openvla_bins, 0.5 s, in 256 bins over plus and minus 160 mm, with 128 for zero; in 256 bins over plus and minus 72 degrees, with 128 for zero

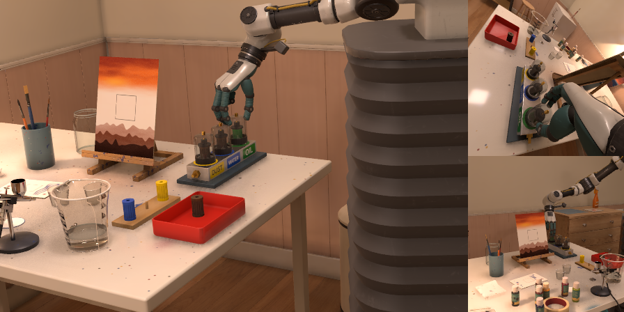R 7 -94 1904, 7 95 31, -85 22 -48, 40, tips 14 20 124, 24 75 125, 6 75 126, -10 40 65, -21 39 58. Base. Camera 1338, -6 -95 -31

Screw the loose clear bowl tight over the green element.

129 128 128 132 185 147 65 128 130 127 128 126 128 128 125 128 128 128 125 129 129 126 128 128 128
